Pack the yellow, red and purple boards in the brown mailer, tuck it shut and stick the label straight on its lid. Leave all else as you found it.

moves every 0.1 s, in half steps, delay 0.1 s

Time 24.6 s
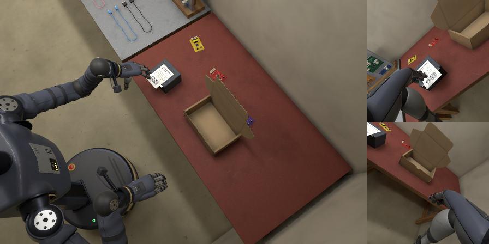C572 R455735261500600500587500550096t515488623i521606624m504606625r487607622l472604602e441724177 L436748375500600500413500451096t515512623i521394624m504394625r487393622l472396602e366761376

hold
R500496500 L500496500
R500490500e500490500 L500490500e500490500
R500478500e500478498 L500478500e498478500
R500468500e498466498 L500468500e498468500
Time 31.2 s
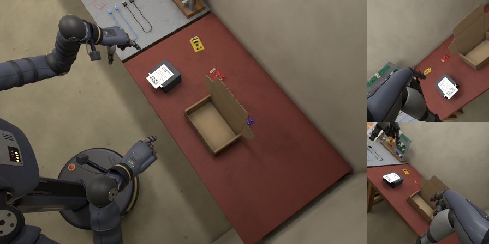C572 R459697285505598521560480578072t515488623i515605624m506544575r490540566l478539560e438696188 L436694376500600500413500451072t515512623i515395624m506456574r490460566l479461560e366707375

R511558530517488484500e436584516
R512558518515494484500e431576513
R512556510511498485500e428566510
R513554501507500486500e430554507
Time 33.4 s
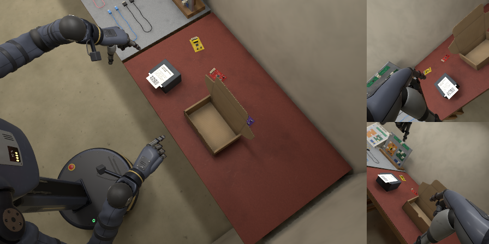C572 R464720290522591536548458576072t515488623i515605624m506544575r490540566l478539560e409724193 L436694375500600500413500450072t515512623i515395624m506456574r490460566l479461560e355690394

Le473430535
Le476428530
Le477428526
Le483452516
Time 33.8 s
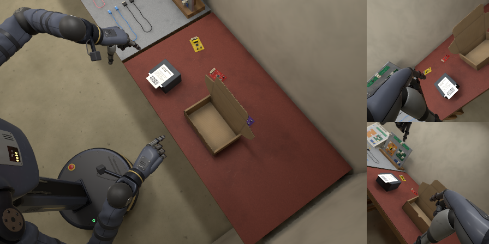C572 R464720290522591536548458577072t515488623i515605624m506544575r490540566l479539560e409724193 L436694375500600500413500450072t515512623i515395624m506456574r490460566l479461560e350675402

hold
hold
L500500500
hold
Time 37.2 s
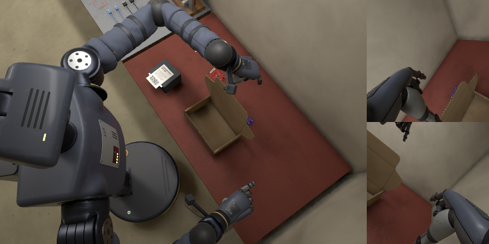C572 R541720253534591525573458554072t515488623i515605624m506544575r490540566l478539560e454724182 L546694343500600500401500485072t515512623i515395624m506456574r490460566l479461560e474668401

B535500501
B526500500
B516500500
R496498499
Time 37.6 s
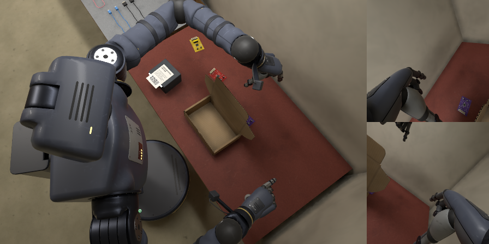C572 R557720255533591525573458554072t515488623i515605624m506544575r490540566l478539560e470724185 L562694345499600500401499485072t515512623i515395624m506456574r490460566l479461560e489668403

hold
hold
hold
hold
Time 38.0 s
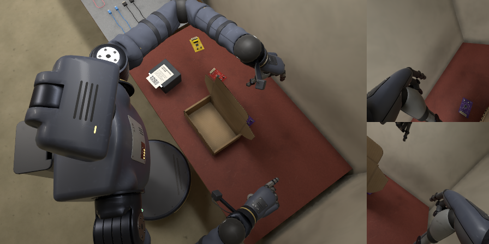C572 R558719256534591526573458554072t515488623i515605624m506544575r490540566l479539560e471724185 L562693345500600500401500485072t515512623i515395624m506456574r490460566l479461560e491668404

hold
hold
hold
hold
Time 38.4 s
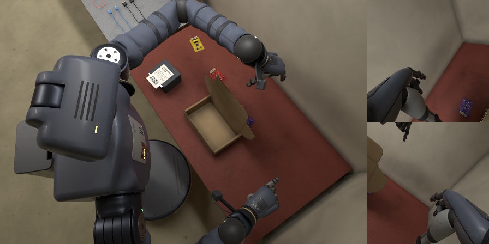C572 R558720256534591525573458554072t515488623i515605624m506544575r490540566l479539560e471724185 L563693346500600500401500485072t515512623i515395624m506456574r490460566l479461560e491668404

hold
hold
hold
hold
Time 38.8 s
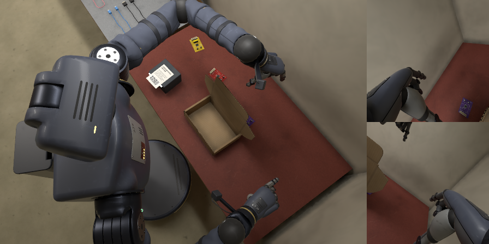C572 R558720256534591526573458554072t515488623i515605624m506544575r490540566l478539560e471724185 L563693346500600500401500485072t515512623i515395624m506456574r490460566l479461560e491668404

hold
hold
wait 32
L488516519500492500500t500498501i500502501
L474536539498484500500t500496501i500505501
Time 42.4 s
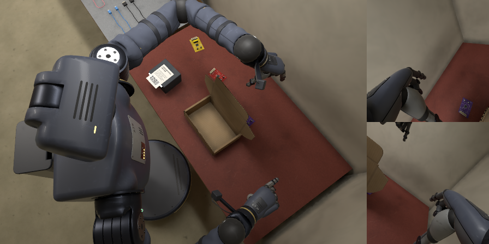C572 R558720255534591526573458554072t515488623i515605624m506544575r490540566l479539560e471724185 L562694346500600500401500485071t515512623i515395624m506456574r490460566l479461560e491668404

L461554558498476502500t500495501
L456562569498472502500t500494502i500510502r500500499
L456570571498470502500t500496501i500504501r501500500
L458572571500470502500t500496500i500506500r501500500
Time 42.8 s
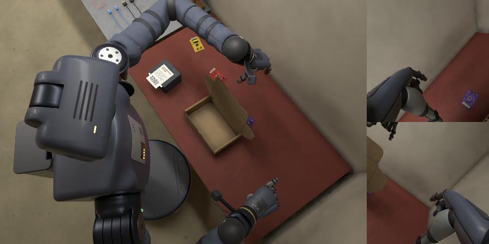C572 R558719256534591526573458554072t515488623i515605624m506544575r490540566l479539560e471724185 L554705358499600498406498467061t515506625i515403626m506456574r490460566l479461560e481673410

L460574570500470502500r500500501
L462574570500472500500t500494500i500503500r499500500
L462576568500474500500t500493499i500505500e443502521
L462576568500474502500t500493499i500509500
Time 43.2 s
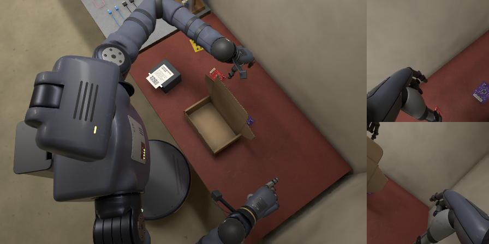C572 R558720255534591526573458554072t515488623i515605624m506544575r490540566l479539560e471724185 L546721373499600498415498448053t515500625i515407626m506456574r490460566l479461559e467676416

L464574567500476502500t500491500i500509500
L463574565502478500500t500489500i500504500
L469562554502484500500t500496500i500505500
L474550540502490500500t500498500
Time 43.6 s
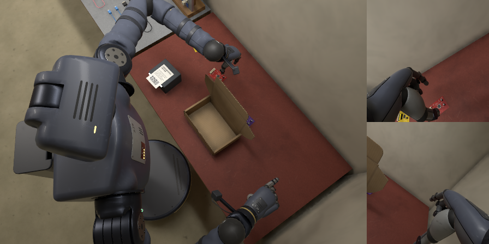C572 R558720256534591526573458554072t515488623i515605624m506544575r490540566l479539560e471724185 L538737387498600498425498434037t515489625i515416626m506456574r490460566l479461559e456676419

L482536529502492500500t500501500i500501500
L484530522t500493499i500506499m500500499r500500499l500500499
L479542527502494498500t500499500i500502500m500500501r501500500l500499500
L470560539502494498500i500501500m500500501
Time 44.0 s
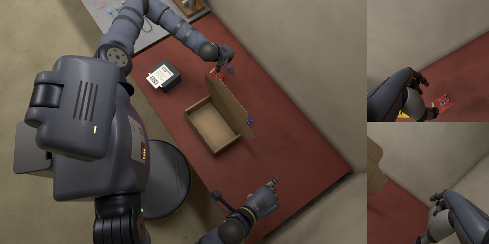C572 R558720255534591526573458554072t515488623i515605624m506544575r490540566l479539560e471724185 L534745393499600499428498430032t515486624i515422625m506456574r490460566l479461559e451677420

L463576547502494498500t500499500i500499500l500500501
L463582545503496497500r499500500
L469576535m500500499r499500500
L477560524502500498500
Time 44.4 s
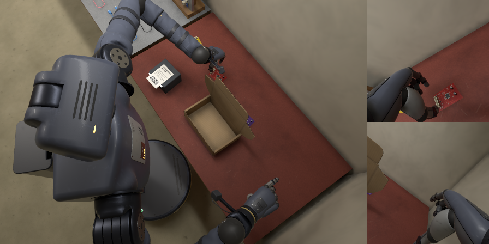C572 R558719256534591526573458554072t515488623i515605624m506544575r490540566l479539560e471724185 L527761403500600501431501428031t515485624i515422625m506456575r490460566l478461560e446678421

L487534513
hold
hold
hold
hold
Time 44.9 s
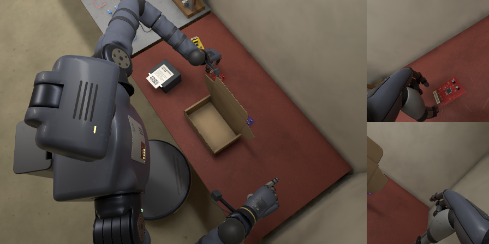C572 R558719256534591526573458554072t515488623i515605624m506544575r490540566l479539560e471724185 L524768405501600501431502428031t516485624i515422625m506456574r490460566l478461560e444680420

hold
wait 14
L500518500502500500500
L500536500e513514495
L498540500
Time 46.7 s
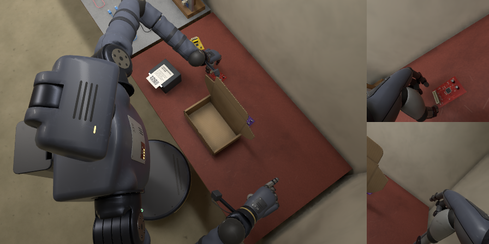C572 R558719255534591526573458554072t515488623i515605624m506544575r490540566l479539560e471724185 L524770405501600502431502428031t516485624i515422625m506456574r490460566l478461560e445680420

L500532502t500496500i500504500
L498522500i500505500
L500510498t500496500
L500502500t500496500i500504500
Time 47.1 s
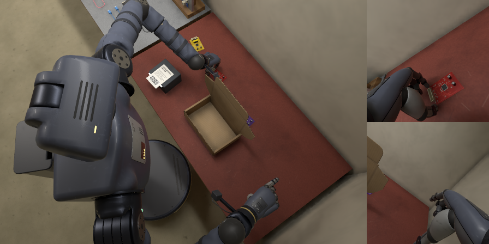C572 R558719256534591526573458554072t515488623i515605624m506544575r490540566l479539560e471724185 L524776405501600502431502428025t516482624i515426625m506456574r490460566l478461560e447683419

Li500504500
Lt500496500i500504500
Lt499496500i499504500
Lt499496500i499504500
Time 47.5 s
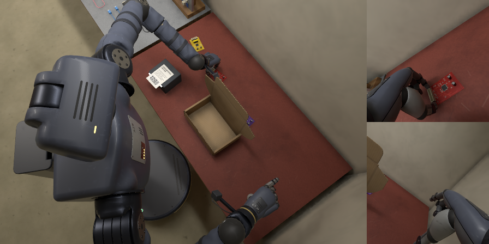C572 R558719256534591526573458554072t515488623i515605624m506544575r490540566l478539560e471724185 L524776405502600502431503428019t516478624i515430625m506457574r490460566l478461560e447684419

Lt499500500i500499500
Lt501490498i502510498m500500499r500499499l501500499
Lt502480494i503520494m500500497r500500497l501500497
Lt503472491i504527491
L500496500m500500497r500500497l501500497
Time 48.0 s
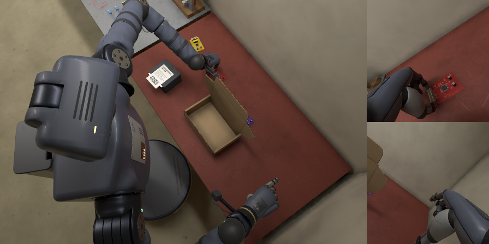C572 R558719256534591526573458554072t515488623i515605624m506544575r490540566l478539560e471724185 L524776405502600502431503428016t515475624i515431625m506457573r490460565l479461559e447684419

L498472500i504527490m500500497r500500497l501500497
L494444499498504500500m500500497
L477426499495514507500t503473491m500500497r500500497l500500498
L457422499490524512500m500500497r500499497l500500498
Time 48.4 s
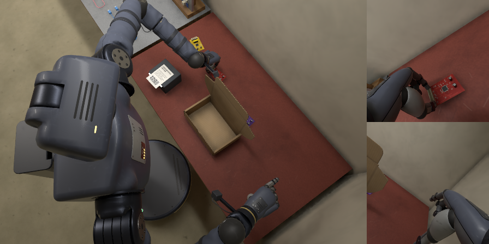C572 R558720256534591525573458554072t515488623i515605624m506544575r490540566l479539560e471724185 L524771405501600502430502428015t515475624i515432625m506456569r490460561l479461555e445680420

L444430496489530515500
L441442492488534513500m500500497r500499498l500499498
L440456487486536511500
L439466483486536511500
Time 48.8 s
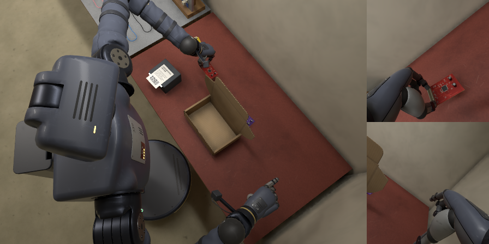C572 R558719256534591526573458554072t515488623i515605624m506544575r490540566l479539560e471724185 L513756404492600496417491444015t515475624i515432625m506456565r490460558l479460553e433665423

L440476476488536509500m500499499r500499499l500499499
L443484472487536507500
L445492465489536505500
L451496462488536503500m500499499r499499499l500499499
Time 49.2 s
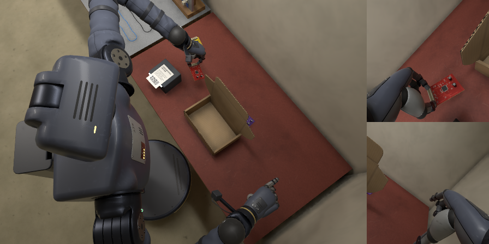C572 R558719256534591526573458554072t515488623i515605624m506544575r490540566l479539560e471724185 L500750399484598490407481469016t515475624i515432625m506456563r490459557l478459552e423653422

L458502458490534500500
L469504460491530498500
L477504462493526497500
L484504465495524497500
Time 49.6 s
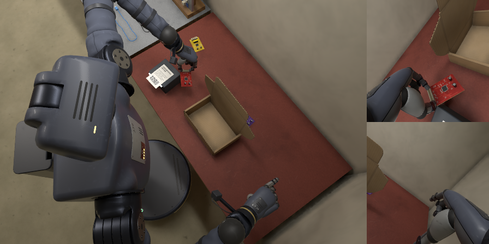C572 R558719256534591526573458554072t515488623i515605624m506544575r490540566l479539560e471724185 L491750391481597488402480495016t515475624i515432625m506455562r490458556l478458551e420647421

L486504456495526495500
L489504441494532493500
L496504433495536489500
L505502429497536486500
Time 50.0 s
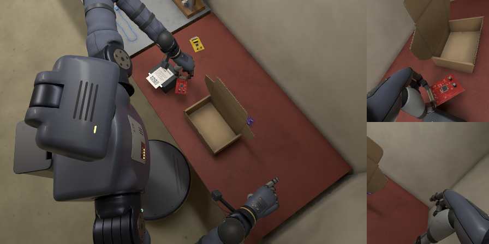C572 R558719256534591525573458554072t515488623i515605624m506544575r490540566l479539560e471724185 L488751381482598488403484515016t515475624i515432625m506455562r490458556l478458551e421647421

L515498427501536485500
L525494425503536485500
L535492427505534485500
L541490427505534485500
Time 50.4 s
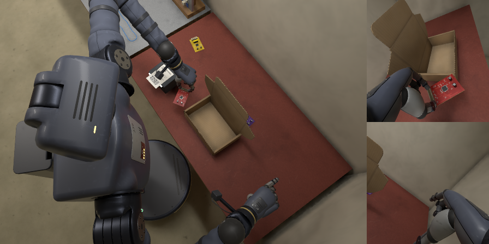C572 R558719256534591525573458554072t515488623i515605624m506544575r490540566l478539560e471724185 L491751366490599493409494541016t515475624i515432625m506455562r490458556l478458551e425655423

L550488428506532482500
L558486428510532481500
L566486428512532481500e572572490
L571486431514530481500e582568484
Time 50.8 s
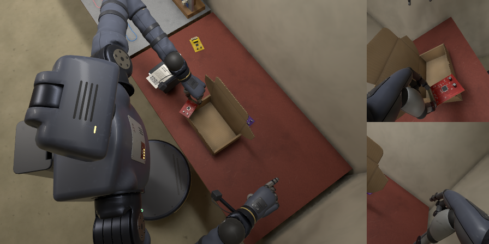C572 R558719256534591525573458554072t515488623i515605624m506544575r490540566l479539560e471724185 L502749351501600499421501562016t515475624i515432625m506455562r490458556l478458551e435669423

L578486434516528480500e589564476
L578488436517528482500
L570490446515524484500
L557494459512518487500
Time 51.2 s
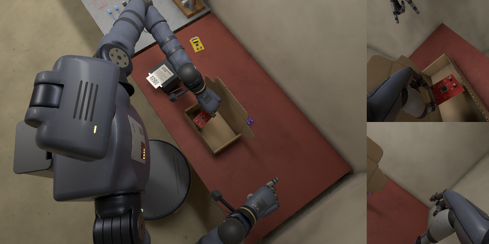C572 R558719256534591525573458554072t515488623i515605624m506544575r490540566l478539560e471724185 L518746337516598509437503578016t515475624i515432625m506455562r490458556l478458551e454683418

L532496479506510490500
L510498492503504495500
hold
hold
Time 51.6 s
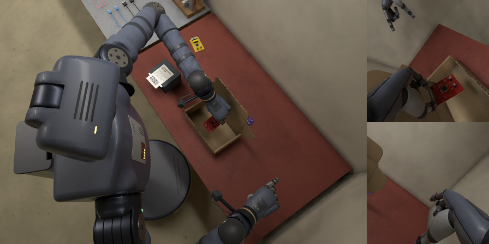C572 R558720255534591526573458554072t515488623i515605624m506544575r490540566l479539560e471724185 L527745331523596513444502583016t516475624i515432625m506455562r490458556l478458551e462687414

hold
hold
hold
hold
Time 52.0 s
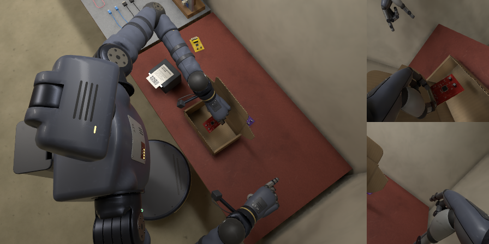C572 R558719256534591526573458554072t515488623i515605624m506544575r490540566l478539560e471724185 L526745331523596513444502583016t516475624i515432625m506455562r490458556l478458551e462687414

hold
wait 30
L500526502
L500556502
L498580502
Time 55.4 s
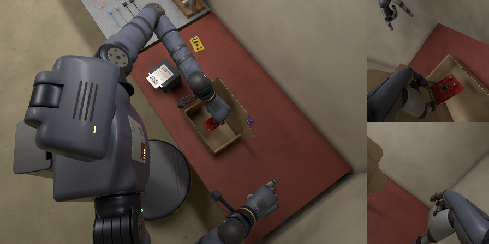C572 R558719255534591526573458554072t515488623i515605624m506544575r490540566l479539560e471724185 L527749332523596513444502583016t516475624i515432625m506455562r490458556l478458551e462688414

L498588502498500500500
L498578500
L498558500
L500542500
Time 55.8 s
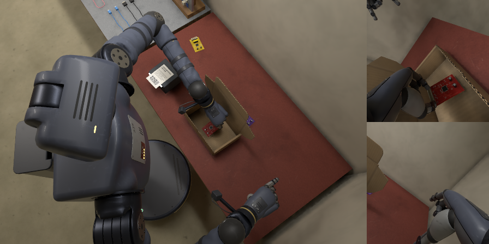C572 R558719256534591525573458554072t515488623i515605624m506544575r490540566l478539560e471724185 L526765332523597512444502583016t516475624i515432625m506455562r490458556l478458551e461695411

L500536500
L500534498
L500532500t501479494i503521494r500499500
L500522500t500493499i501507499
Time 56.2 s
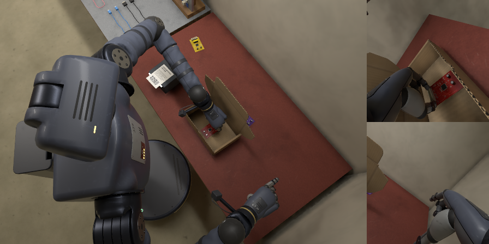C572 R558719256534591525573458554072t515488623i515605624m506544575r490540566l479539560e471724185 L526773332523597512444503583016t515475624i515432625m506455562r490458556l478458551e460699408

L500510500t500501500i500499500r500501500
Lt500502500i500498500r500501500
Lt500503500i500497500
Lt500504500i500497500
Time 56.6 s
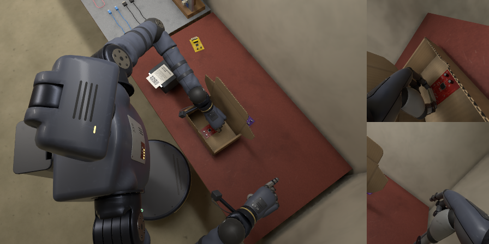C572 R558719255534591526573458554072t515488623i515605624m506544575r490540566l478539560e471724185 L526775332523597512444503583020t515477624i515429625m506455562r490458556l478458551e460701408

L500494500t500506500i500495500m500501505r500500503l501502504
L500468500t500504500i500497500m500502507r500501503l500501503
L498438502i500498500m500501508r500501507l501502506
L492414508500498502500m500500506l500501503e502452528
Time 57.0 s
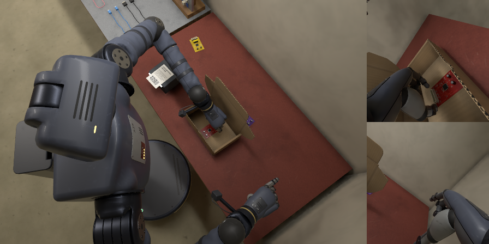C572 R558720256534591526573458554072t515488623i515605624m506544575r490540566l479539560e471724185 L526771332523597512444503583026t515482624i515425625m506456568r490459559l478460554e460700408

L479408517500496502500m500500505l500500503
L455432538499488504500r500500502l500500502
L429464561498480509500r500500502
L418486575498476509500r500500502
